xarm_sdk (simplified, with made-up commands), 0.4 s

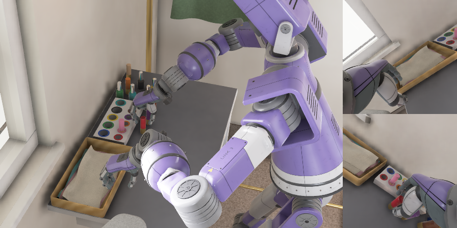R 482 -150 59, -1 0 -100, 100 0 -1, 33, tips 15 23 125, 24 71 126, 6 71 126, -10 40 66. L 441 214 118, 1 0 -100, -100 0 -1, 42, tips 15 -18 124, 21 -75 125, 4 -75 125, -12 -76 122. Base. Camera 66 1254 1281, 17 -76 -63, -97 -25 4
right.set_servo_cartesian([482.0, -149.6, 59.4, -179.7, 0.0, 90.1])
right.set_gripper_position(293)
right.move_thumb(15.0, 22.8, 124.8)
right.move_index(23.8, 71.1, 125.5)
right.move_middle(6.0, 70.7, 125.8)
right.move_ring(-9.8, 39.8, 65.6)
left.set_servo_cartesian([441.0, 214.5, 118.5, -179.7, -0.3, -89.9])
left.set_gripper_position(370)
left.move_thumb(14.8, -18.5, 124.1)
left.move_index(21.0, -75.4, 125.3)
left.move_middle(4.1, -75.2, 124.9)
left.move_ring(-12.4, -75.8, 121.9)
base.move(0.0, 0.0, 0.0)

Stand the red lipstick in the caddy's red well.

right.set_servo_cartesian([482.1, -149.5, 59.6, -179.7, 0.0, 90.1])
right.set_gripper_position(149)
right.move_thumb(15.1, 32.2, 124.9)
right.move_index(23.9, 62.4, 125.6)
right.move_middle(6.0, 61.9, 125.9)
right.move_ring(-9.8, 39.8, 65.7)
left.set_servo_cartesian([440.9, 214.6, 118.4, -179.7, -0.3, -89.9])
left.set_gripper_position(372)
left.move_thumb(15.2, -18.2, 124.8)
left.move_index(21.0, -75.5, 126.1)
left.move_middle(4.0, -75.0, 124.9)
left.move_ring(-12.3, -75.3, 121.8)
base.move(0.0, 0.1, 0.0)
